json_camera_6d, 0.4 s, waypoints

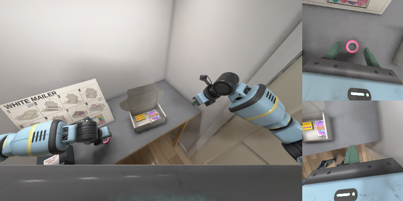R 247 17 577, -20 39 90, 86 -37 35, 0. L -277 214 583, -12 44 89, 92 -29 27, 72. Base. Head 0 47. Camera 619, 0 -68 -73
{"right": {"position": [0.247, 0.017, 0.577], "rotation": [-0.466, -0.845, 0.265, 0.863, -0.367, 0.347], "gripper": 0.000}, "left": {"position": [-0.277, 0.214, 0.583], "rotation": [-0.375, -0.851, 0.367, 0.919, -0.290, 0.265], "gripper": 0.072}, "base": [0.000, 0.000, 0.000], "head": [-0.001, 0.821]}

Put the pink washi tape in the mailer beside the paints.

{"right": {"position": [0.247, 0.017, 0.577], "rotation": [-0.466, -0.845, 0.264, 0.863, -0.367, 0.347], "gripper": 0.000}, "left": {"position": [-0.276, 0.235, 0.604], "rotation": [-0.374, -0.852, 0.366, 0.920, -0.291, 0.263], "gripper": 0.072}, "base": [0.000, 0.000, 0.000], "head": [-0.001, 0.821]}
